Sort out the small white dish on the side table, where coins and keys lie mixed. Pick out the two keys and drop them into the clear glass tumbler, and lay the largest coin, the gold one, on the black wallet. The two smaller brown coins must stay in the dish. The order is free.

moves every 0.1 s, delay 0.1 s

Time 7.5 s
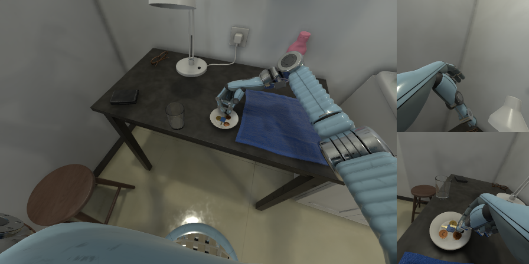C554 R528608355486590459412508547000t517579626i518598626m506573576r490563561l479562553e579571287 L444507354551548571561538430108t516477626i525345627m507345627r489344622l472344603e379532272

R499482500i502487497
R501489500t501515494i502486497r499501499l501500499
Rt501516493i503486496m500498497l501500500
Rt500513495i501490498r499501499
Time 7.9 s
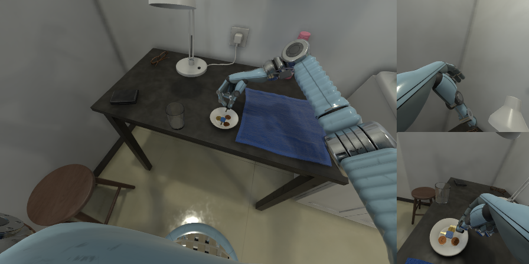C554 R528601355486590459412508547000t517579626i518597626m507575575r490564559l478562551e580569288 L444507354551548571561538430108t516477626i525345627m507345627r489344622l472344603e379532272

Rt501513495l500500499
Ri501489497r500501499
R497497498501500500500m500499497
R492493497504500500500
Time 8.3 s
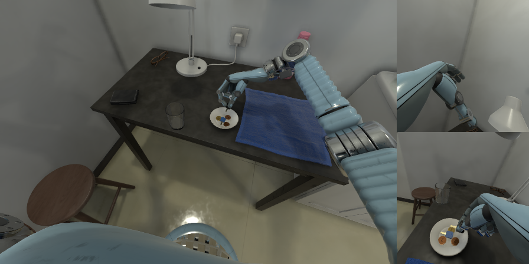C554 R527601355486590459412507547000t517579626i518597627m507574574r490564558l478562551e581569287 L444507354551548571561538430108t516477626i525345627m507345627r489344622l472344603e379532272

R485489496509500501500
R477485493513500502500
R472481491515501502500
R469480490517501502500t502515494i502487496l501500500
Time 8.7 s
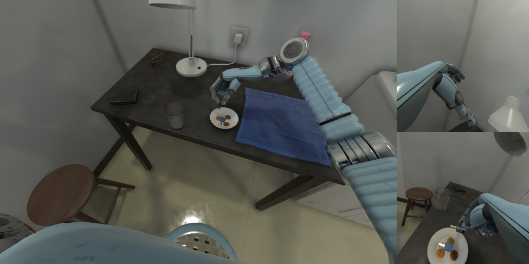C554 R517594353484596476412498548000t517579626i518597626m506574574r490565558l478562551e583574283 L444507354551548571561538430108t516477626i525345627m507345627r489344622l472344603e379532272

R468482489518500502500t502518493i502484495
R468483488517500502500t502520492i503481494
R467484488517500503500i503482495m500499497
R466486488517500503500e496512493
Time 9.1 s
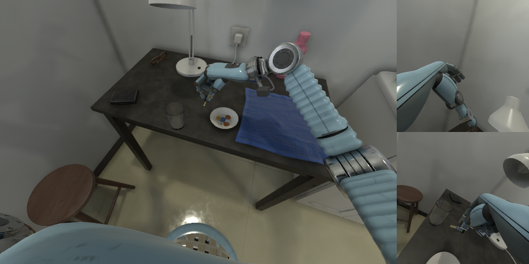C554 R503587350482598503413483546000t517579626i518596626m506576573r490565558l478562551e583580279 L444507354551548571561538430108t516477626i525345627m507345627r489344622l472344603e379532272

R465490488517501502500t503518493i503485496r500501499
R464493487518500502500t503516494i502488497
R465498487516500502500t502513495i501491498
R468503489513500502500i501490498
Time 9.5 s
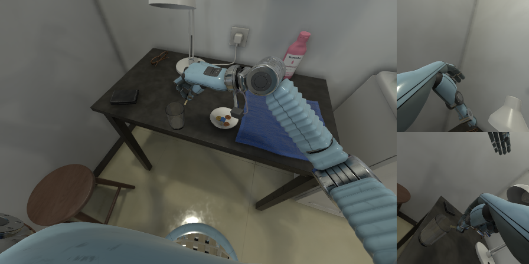C554 R487584346480594528414470540000t517579626i518597626m506575573r490565557l478562551e578586276 L444507354551548571561538430108t516477626i525345627m507345627r489344622l472344603e379532272

R475509492510500501500t502514495i502488497
R484513496505500500500i502489497
R491511499502500500500t502513495m500498498
hold
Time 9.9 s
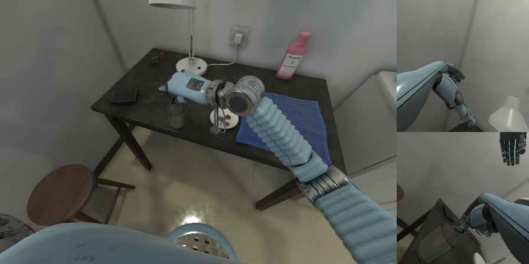C554 R479588344480591537414465537000t517579626i518597626m506575572r490565557l478562551e573592273 L444507354551548571561538430108t516477626i525345627m507345627r489344622l472344603e379532272

hold
hold
hold
hold
R500506500t502511496i501493498m501498498
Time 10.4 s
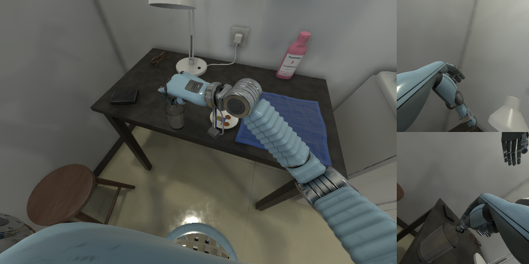C554 R479588344480591537414465537000t517579626i518597626m506574572r490565557l478562551e573592273 L444507354551548571561538430108t516477626i525345627m507345627r489344622l472344603e379532272

R500511500t501507498i500495499m500499498
R500508499t500503499i500498500m500500499
Rt499499500i500501500m499500500
Rt500497500i500503500
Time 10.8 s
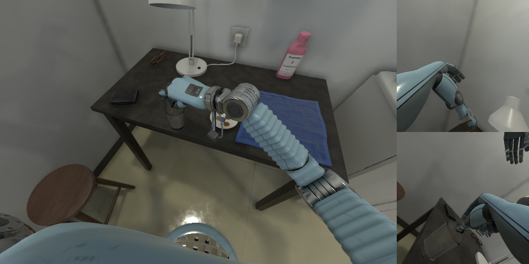C554 R479591344479591537414465537000t518578627i518598627m506574572r490565557l478562551e573593272 L444507354551548571561538430108t516477626i525345627m507345627r489344622l472344603e379532272

Ri500504500
Rt499496500i499505500m501499501r500498503l501499503
Rt499497500m501497506r500500505l501499504
Rm501498504r500499510l501499508
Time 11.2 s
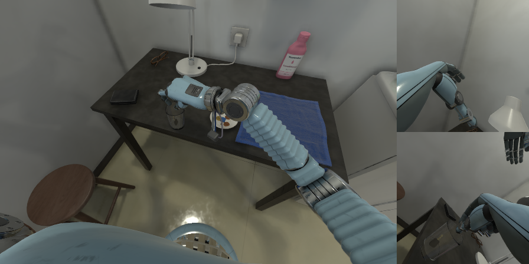C554 R479591344479591537414465537000t517575627i517603627m507572574r491564560l479561553e573593272 L444507354551548571561538430108t516477626i525345627m507345627r489344622l472344603e379532272

Rm500499503r500499508
Ri499501501m500499502r500501505
Rr500500503l501500502
Rr500500503l501500502
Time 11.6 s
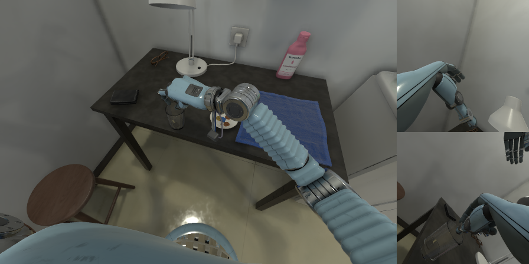C554 R479591344480591537414465537000t517574627i516605628m507571578r491564568l479561560e573593272 L444507354551548571561538430108t516477626i525345627m507345627r489344622l472344603e379532272

R500500500t499500500m500499502l501500502
R501499500r500500502l501500502
R506495502r500500502
R514491504498500499500m500499502l501500501
R526492506494499498500
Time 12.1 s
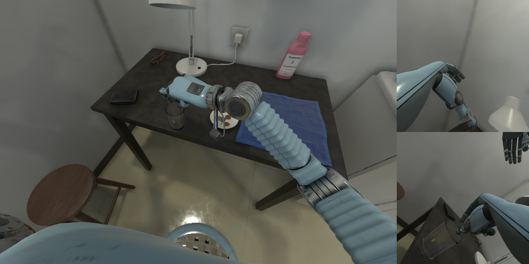C554 R482589345480591536414466538000t516573627i516605628m507570579r491564571l479561562e575591273 L444507354551548571561538430108t516477626i525345627m507345627r489344622l472344603e380532272

R536495507489499498500
R540501508485499498500
R540506508484498497500
R538509507484498497500
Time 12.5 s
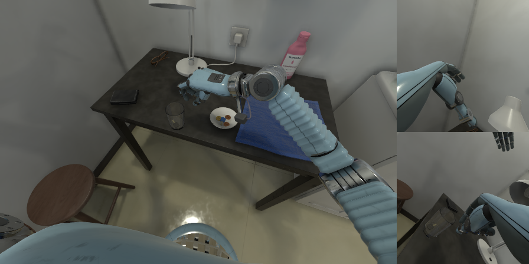C554 R498590348483597516412477541000t516573627i516605628m507570579r491564572l480561562e585582275 L444507354551548571561538430108t516477626i525345627m507345627r489344622l472344603e379532272

R536511506484498497500
R534513505483498497500
R533514505483498497500
R530514504485498497500
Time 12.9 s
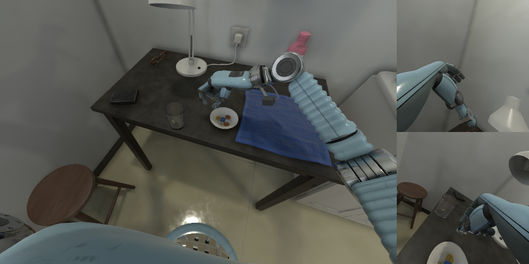C554 R512595349486599494410490542000t516573627i516605628m507570579r491564572l480561562e588577277 L444507354551548571561538430108t516477626i525345627m507345627r489344622l472344603e379532272

R526513503487498497500
R519510502490499497500
R513507502493499498500
R506503501
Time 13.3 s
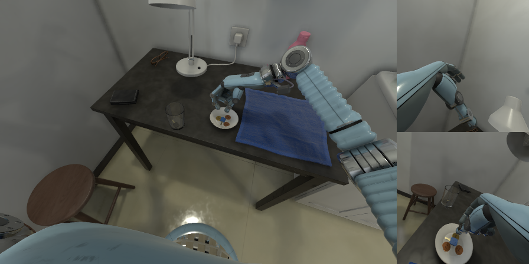C554 R523600349489596475409501541000t516573627i516605628m507570579r491564572l480561562e588572280 L444507354551548571561538430108t516477626i525345627m507345627r489344622l472344603e379532272

R502501500499500499500
hold
R500500500
R500501500
R500507500500500502500
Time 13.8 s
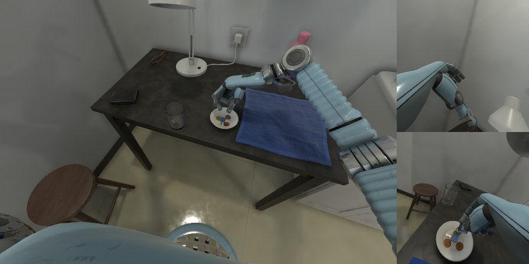C554 R524601349490596474409502541000t516573627i516605628m507570579r491564572l480561562e588572281 L444507354551548571561538430108t516477626i525345627m507345627r489344622l472344603e379532272

R501514500499500504500
R502520500499500505500
R502522500499500506500
R501518500499500504500
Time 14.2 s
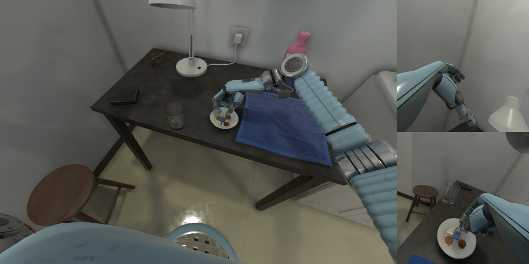C554 R524607349484595473409496540000t516573627i516605628m507570579r491564572l480561562e586577279 L444507354551548571561538430108t516477626i525345627m507345627r489344622l472344603e379532272

R501514500499500502500
R500511500
R500509500
R500505500
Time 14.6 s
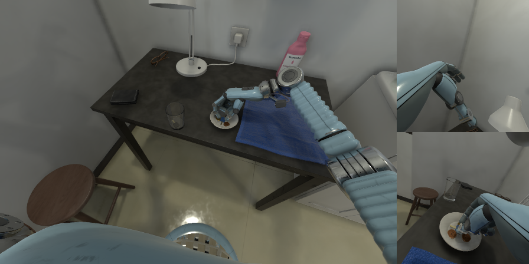C554 R524613349481594472409494540000t516573627i516605628m507570579r491564572l480561562e584579279 L444507354551548571561538430108t516477626i525345627m507345627r489344622l472344603e379532272

hold
R500503499
Rt500504500i501495500m500499502
Rt500506500
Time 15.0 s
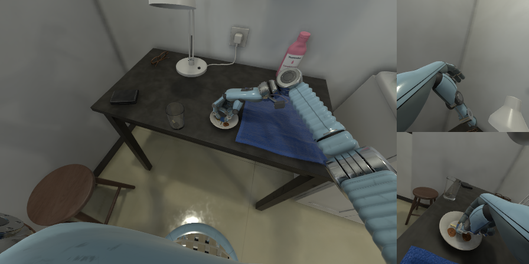C554 R524614350481594472409494540000t517574627i516605628m507570579r491564572l480561562e584579279 L444507354551548571561538430108t516477626i525345627m507345627r489344622l472344603e379532272

Ri501495500
Rt499500499i500499500
Rt498505498
Rt498508498i500495499
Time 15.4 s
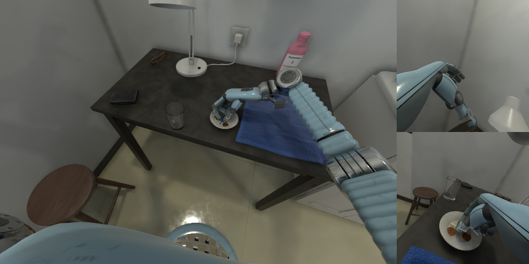C554 R524614350481594472409494540000t518576627i517602628m507570581r491564572l480561562e584579279 L444507354551548571561538430108t516477626i525345627m507345627r489344622l472344603e379532272

Rm500499499r499499498l500500499
R501502499m500498498r499499497l500500498
Rm500498497
R501501499r500500498l501500498
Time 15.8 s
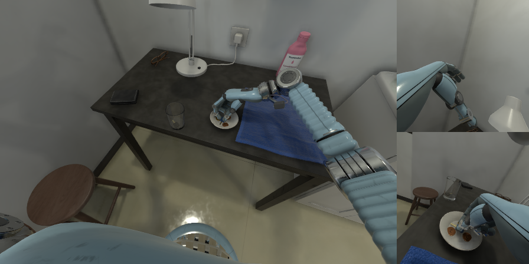C554 R524614350481594472409494540000t518580626i517600627m507570581r490563570l479561561e584579279 L444507354551548571561538430108t516477626i525345627m507345627r489344622l472344603e379532272

hold
R501500499
hold
R500500500
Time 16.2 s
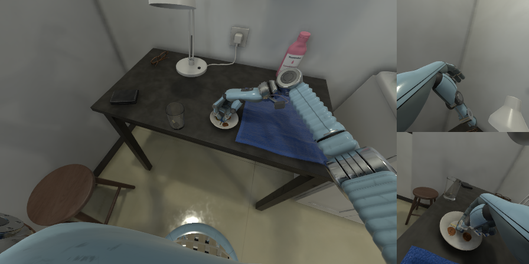C554 R524614349481594472409494540000t518580626i517600627m506570581r491563569l479561560e584579279 L444507354551548571561538430108t516477626i525345627m507345627r489344622l472344603e379532272

Rt498504499i500495499m501499496r500500498l501500499
Rt498505499l501500498
Rt499506498i501494499r500500497l501500497
Rr500500497
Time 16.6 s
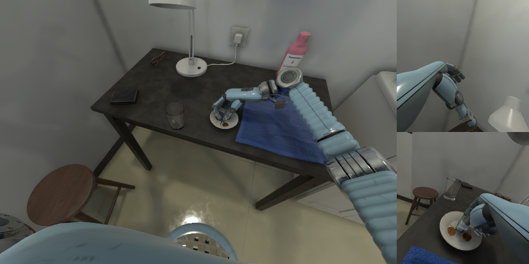C554 R524614349481594472409494540000t518580626i517600627m507570580r491563567l479561558e584579279 L444507354551548571561538430108t516477626i525345627m507345627r489344622l472344603e379532272

Rt498507497i501492498l500500498
Rt498508497m500499496r499501497l500501498
Ri501491498l500501498
Rt498508497i501491497r499501497l501501498
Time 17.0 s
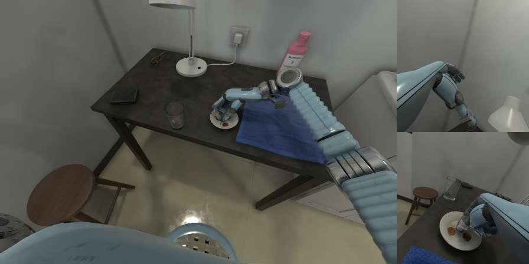C554 R524614349481594472409494540000t519580626i517600627m507570580r491563564l479561556e584579279 L444507354551548571561538430108t516477626i525345627m507345627r489344622l472344603e379532272

Rt499509496i502490497m501499496r500501497l501500498
hold
R500496499t499510496i502489497r500501497l500500498
R500489499
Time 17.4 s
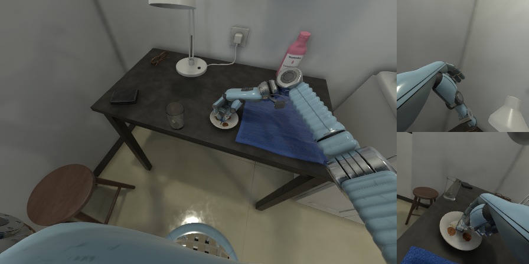C554 R524613349481594472409494541000t518580626i518600627m507570580r491564561l479562553e584579279 L444507354551548571561538430108t516477626i525345627m507345627r489344622l472344603e379532272

R500481500t499511496i501488496r499501498l500500498
R500475500
R500476500
R500482500t499512495i502487496m500499496r500501499
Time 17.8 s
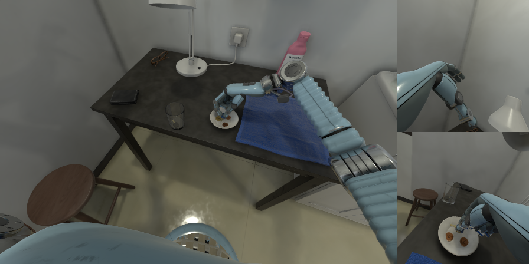C554 R524605349481594472409494541000t518580626i517600627m507570579r490564559l478562552e586575280 L444507354551548571561538430108t516477626i525345627m507345627r489344622l472344603e379532272

R500490500t499511496l501500499
R500495500i502488497
hold
Rm501499496
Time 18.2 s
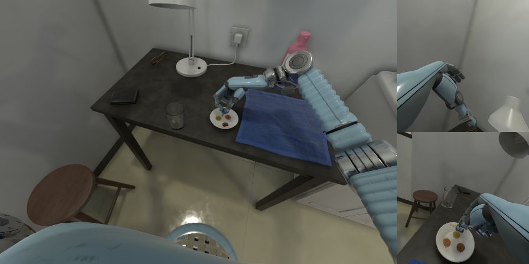C554 R524601349481594472409494541000t518580626i517600627m507571579r490565558l478562551e586574280 L444507354551548571561538430108t516477626i525345627m507345627r489344622l472344603e379532272

hold
R497498499502500500500
R491493497505501500500
R483487495509501500500
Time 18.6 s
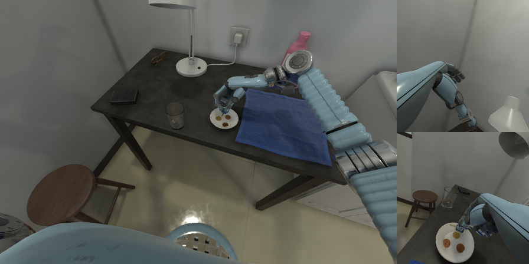C554 R523600349481595474409493541000t518580626i517600627m507571579r490565558l479562551e587575279 L444507354551548571561538430108t516477626i525345627m507345627r489344622l472344603e379532272

R475483493513501501500
R469480492515502502500
R466478491516502502500
R463479491517502501500t499513495i502485495
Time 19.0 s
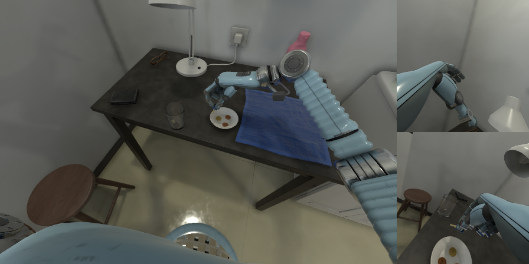C554 R511593347480598494410484541000t518581626i517600628m507571579r490565558l479562551e587579276 L444507354551548571561538430108t516477626i525345627m507345627r489344622l472344603e379532272

R461481492517502501500t499515494i503482494
R460485493517502502500t499513495i503485495
R458489493517502502500t499516494i503482494m500499496
R460495494515503502500t500518492i504480492
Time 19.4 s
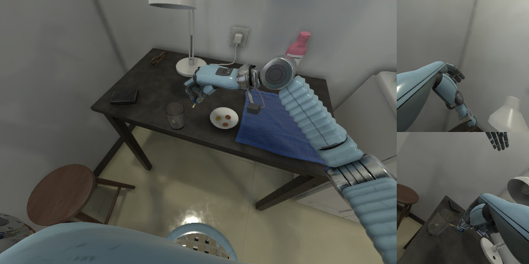C554 R494585346479596520412473538000t518580626i518600628m507571578r490565558l479562551e582584276 L444507354551548571561538430108t516477626i525345627m507345627r489344622l472344603e379532272

R466503495512503501500t500520491i504477491
R476510497508502501500t501522490i505474490
R486514498505502501500t501522490i503473489
R494512499t501520490i503476490
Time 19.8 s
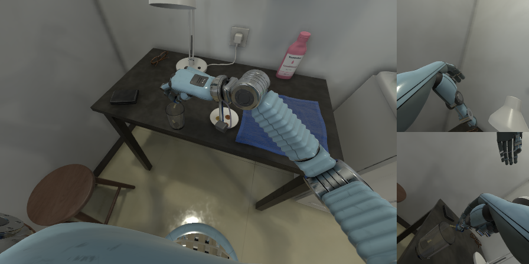C554 R480587345479591536413466537000t517581626i518599628m506571578r490565558l479562551e575590274 L444507354551548571561538430108t516477626i525345627m507345627r489344622l472344603e380532272

Rt501517493i503481493m501499496r499501498l500501499
Rt500513495i502486495r499501497l500501498
Rt500511496i502488496m501499496r499501498
Rr500500501l501500500
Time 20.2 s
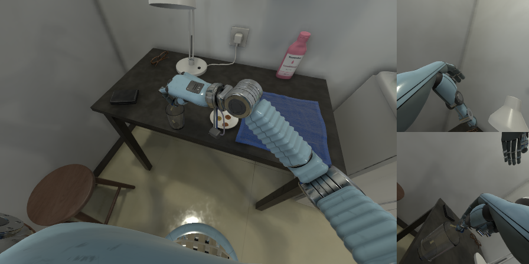C554 R479589345479591537414465537000t518580626i517599628m506570578r490565556l478563550e574591273 L444507354551548571561538430108t516477626i525345627m507345627r489344622l472344603e379532272

R501503500t499509497i502491497r500500501
R501508500t499507498i501493498m501499497
R500508500t499506498i501494498r500499502l501499501
Rt498497500i500499499m501499500l501499505
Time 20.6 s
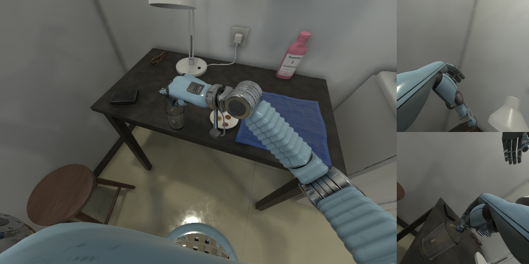C554 R480591345479591537414465537000t518580626i518600628m507570578r490565557l478563550e575592272 L444507354551548571561538430108t516477626i525345627m507345627r489344622l472344603e379532272

R500501499t498498499i499503499m500499502r500499511l502497508
R500500499t498493501i499505500r500499509l501498510
Rt497493500m500500502
Rt497494501r500500503l501501505
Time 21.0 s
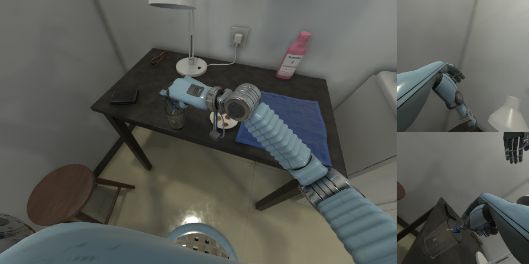C554 R479592345479591537414465537000t519577626i517604627m506568580r490563566l479560560e574592272 L444507354551548571561538430108t516477626i525345627m507345627r489344622l472344603e379532272

R500495500r500500503l501501502
R501487500500501500500
R506478498501503499500t499494502i500512500r500500503
R514470496501505499500t499483501i500515500
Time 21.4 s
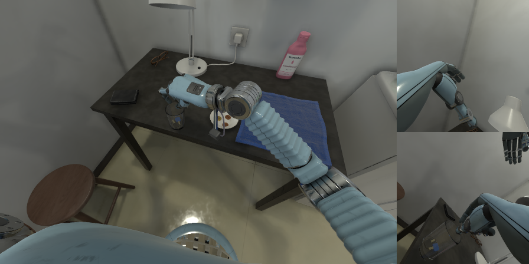C554 R480588345480591537414465538000t517573627i517605628m506568581r491563569l479561563e575591273 L444507354551548571561538430108t516477626i525345627m507345627r489344622l472344603e379532272

R526473493501507499500
R540482491501509499500t500491500e521500485
R548489489502509499500t500497500e527503476
R549492488502508499500
